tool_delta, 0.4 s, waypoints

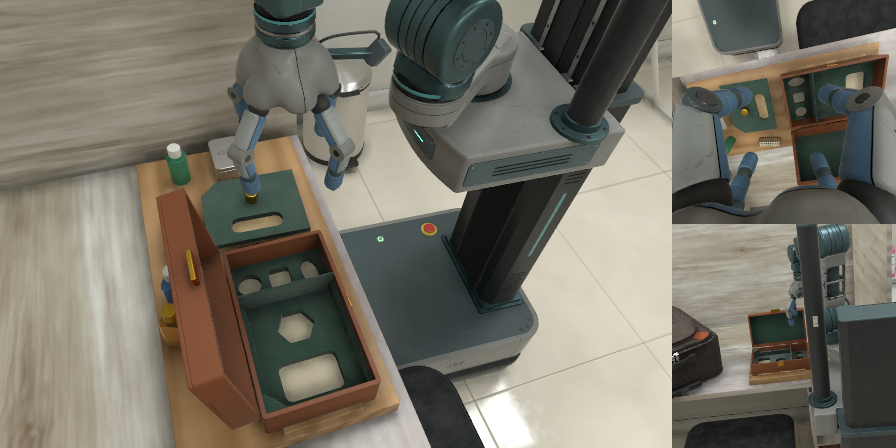R -36 443 469, 0 100 0, -61 0 -79, 112, tips 0 -64 158, 67 0 158, 0 67 158, -67 0 158. Base. Camera 698, 4 78 63, 100 -5 0

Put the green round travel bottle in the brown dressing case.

R421499527500499511466t500519500i482500500m500482500r518500500 B500500500
